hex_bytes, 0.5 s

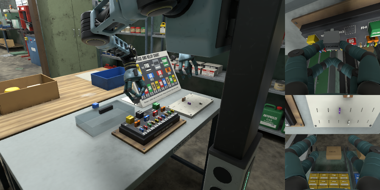R 257 289 978, 25 94 -24, 67 1 74, 59, tips 19 -37 131, 19 38 131, -19 38 131, -19 -38 131. L -24 348 814, 23 85 -48, 87 4 48, 21, tips 18 18 130, 19 -19 131, -19 -5 126, -19 4 126. Base. Camera 491, 0 38 92, 100 0 0

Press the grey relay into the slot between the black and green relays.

8008008008008008007888008008008008008008008008008008008007829ED9C46B07F75F4F1D800800800800800800800800800800800800800800800
